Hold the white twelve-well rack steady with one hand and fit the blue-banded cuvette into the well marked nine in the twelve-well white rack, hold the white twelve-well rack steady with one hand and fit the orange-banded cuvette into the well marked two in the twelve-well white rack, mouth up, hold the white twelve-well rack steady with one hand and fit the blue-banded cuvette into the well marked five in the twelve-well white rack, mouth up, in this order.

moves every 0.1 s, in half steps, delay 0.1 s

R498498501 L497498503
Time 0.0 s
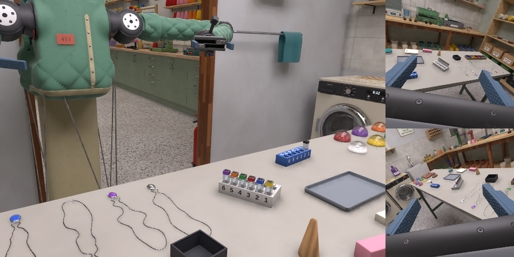C516 R403517410599507492491514401110e255573473 L516503514512507401401499488110e535487692

R508500502 L502500492503500503500
R526502503499502504500 L504504476509498506500
R543506501500504506500 L506508458512498509500
R553508503500506508500 L507510448515498512500e524606430
R559512505500506508500 L507510442519498515500e524608413
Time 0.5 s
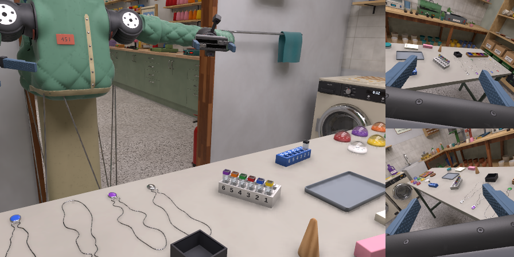C516 R410519410599510490489514402110e258572470 L517505508513514402401495487110e537499686

R563512506500506508500 L506512437521498516500e523598401
R568516507502508509500 L506516429522496518500
R576518509501508511497 L508518421526496519496
R584522509501508513500 L510520414528494520500
R591526509500510515492 L510522405530492520483
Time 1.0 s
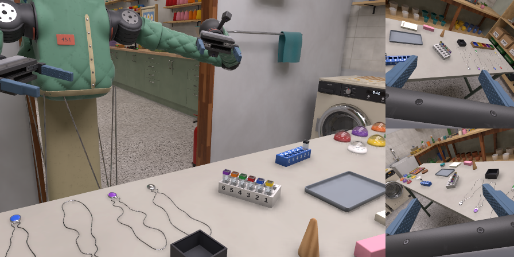C516 R430524411597519484481513403109e273574463 L520510488511537408403482481106e544521660

R593528509500510515500 L510524404531490522500
R592528511501510513494 L512522406531488522485
R592530511501510513500 L511524408532488521500
R590530511500510515495 L511526408530488518486
R590532511500510515500 L511528408530486518500
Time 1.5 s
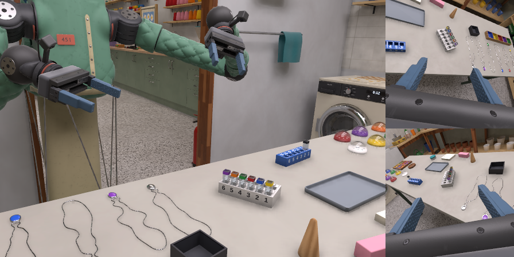C516 R456532413592531476471511405091e300579460 L524518462509563423411471466067e546529622

R591534509501510513494 L511528408533484517486
R591536509501510513500 L511530410533484517500
R587536508501508513495 L510530412531484516486
R587536508500508515500 L512532412530482514500
R587538506500510515500 L512532412530480512489
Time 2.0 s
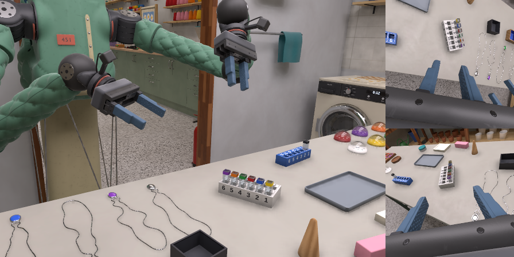C516 R481543415585543468462507408080e326581460 L528527437505584446422470445034e541527586

R586540501501510513500 L512536414532480510500
R584544501501510513500 L512540414532480510500
R573540498499510512500 L511542416531480510500
R563538497499508510500 L511544422529480507500
R551534494500506508500 L510544428528482505500
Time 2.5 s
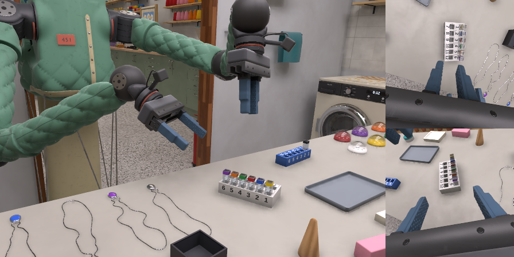C516 R504555415576553461453502412080e349579463 L531538413502597474436482425023e528519553

R539530491500506508500 L507544440526482504500
R529524493500504506500 L506540452522484502500
R520516493 L505536464518488501500
R510510494500502502500 L506528477513492499500
R504504499 L503522486508494500500
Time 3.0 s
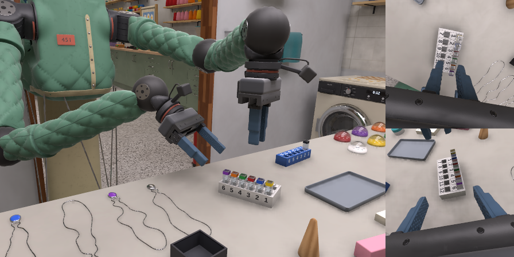C516 R513562412571557459450500413080e360577465 L533549399500600496447497415023e510510527

R501500502 L501514494504496499500
L499508498502496499500
hold
hold
hold
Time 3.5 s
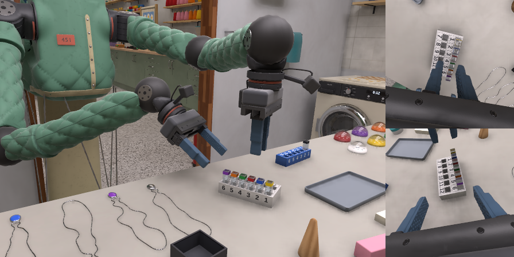C516 R514563412571557459450500414080e361577466 L534552397500600500450500414023e504507521

hold
hold
R498494501
hold
R498494501
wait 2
R507508496 L496496499
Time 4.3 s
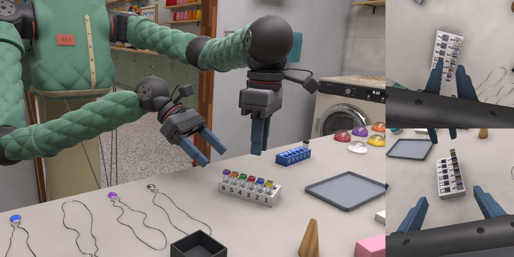C516 R514562412571557459450500414080e361577465 L534553397500600500450500414023e504508522

R517522490502500500500 L497496497
R525534484 L497496495
R530536481500502500500 L497496497500502500500
R529536483 L497494497
R526530488 L496494499
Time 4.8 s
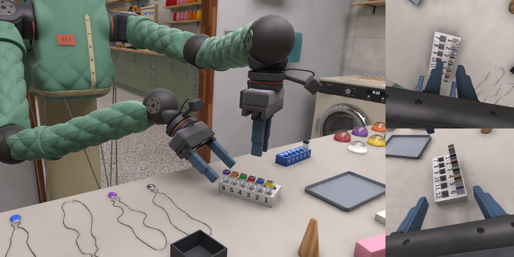C516 R520571408570558459449500414080e365576467 L534552396500600500449500414023e502506520

R517520490
R508510494
R502502499
hold
hold
